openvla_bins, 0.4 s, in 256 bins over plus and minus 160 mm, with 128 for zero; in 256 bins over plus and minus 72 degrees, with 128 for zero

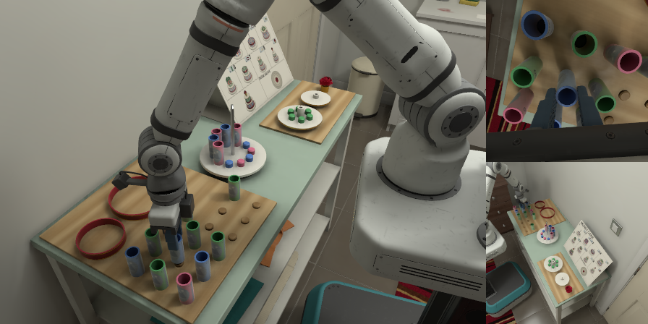R -140 156 779, 0 79 62, 8 -62 78, 27. Base. Camera 1447, 0 -79 -62

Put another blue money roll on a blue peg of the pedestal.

143 67 118 128 128 128 57 128 128 128
